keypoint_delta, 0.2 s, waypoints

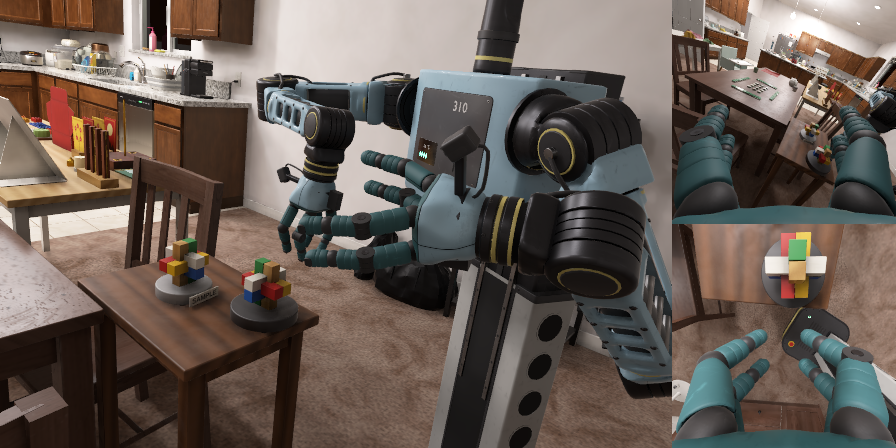R -24 310 834, -10 99 6, 60 1 80, 34, tips 19 -25 131, 19 25 131, -19 25 131, -19 -25 131. L 25 126 470, -88 7 47, 42 -36 84, 112, tips 19 66 131, 19 -66 131, -19 -66 131, -19 66 131. Base. Camera 1251, 3 30 95, 99 -11 0

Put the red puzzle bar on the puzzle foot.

R501491500502501500502501500i500500500m500499500r500501500 L500500500500500500500500500 B500500500
